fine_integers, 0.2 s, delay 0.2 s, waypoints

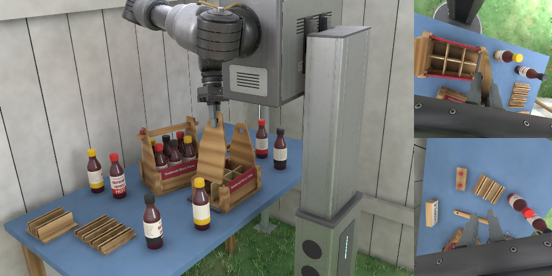R 501 -340 282, 0 0 -100, -84 -55 0, 18. L 272 46 288, -26 25 -93, 1 97 26, 8. Base. Camera -541 1003 741, 62 -69 -37, -76 -65 -5
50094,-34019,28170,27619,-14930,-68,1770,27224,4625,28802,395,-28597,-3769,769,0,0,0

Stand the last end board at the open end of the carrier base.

50112,-34003,28177,27617,-14929,-66,1769,27202,4343,27802,279,-28612,-3791,0,1,3,-12
